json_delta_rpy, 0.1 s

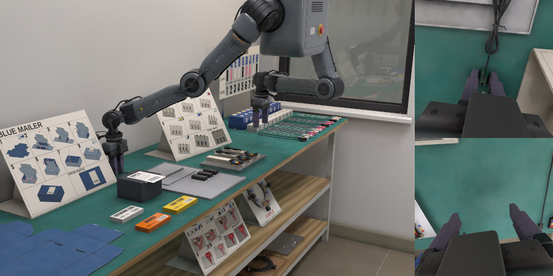R 250 -300 911, 0 0 -100, 0 -100 0, 94. L 554 405 815, -8 0 -100, 12 99 -1, 23. Base. Camera -739 2018 1476, 47 -85 -25, -87 -48 1

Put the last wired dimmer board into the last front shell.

{"left": {"position": {"x": -0.4, "y": 0.8, "z": 0.0}, "grip": 0.08}}
